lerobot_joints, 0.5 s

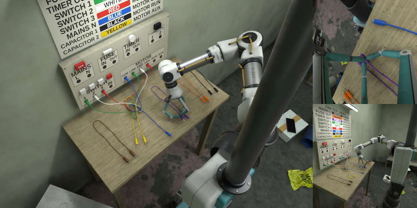R joints 110 54 -122 116 117 -84 58, 387 -259 12, -51 4 -86, 86 -6 -51, 7, tips 0 -6 164, 11 5 167, -11 4 168. Torso joints 287. Base. Camera -17 295 1036, 44 -41 -80, -66 -75 1
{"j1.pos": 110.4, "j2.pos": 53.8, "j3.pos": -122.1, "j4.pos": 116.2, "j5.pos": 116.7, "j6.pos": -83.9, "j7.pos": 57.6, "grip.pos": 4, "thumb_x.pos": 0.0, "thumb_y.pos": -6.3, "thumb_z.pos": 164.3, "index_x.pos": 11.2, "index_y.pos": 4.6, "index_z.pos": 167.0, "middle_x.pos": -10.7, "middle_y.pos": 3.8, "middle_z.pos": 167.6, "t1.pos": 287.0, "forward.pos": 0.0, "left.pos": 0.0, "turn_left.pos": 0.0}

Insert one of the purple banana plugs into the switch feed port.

{"j1.pos": 112.2, "j2.pos": 53.7, "j3.pos": -121.3, "j4.pos": 116.2, "j5.pos": 118.7, "j6.pos": -85.6, "j7.pos": 55.6, "grip.pos": 0, "thumb_x.pos": 0.0, "thumb_y.pos": -4.7, "thumb_z.pos": 163.8, "index_x.pos": 3.1, "index_y.pos": 2.1, "index_z.pos": 162.8, "middle_x.pos": -2.8, "middle_y.pos": 1.6, "middle_z.pos": 163.3, "t1.pos": 285.6, "forward.pos": 0.0, "left.pos": 0.0, "turn_left.pos": 0.0}
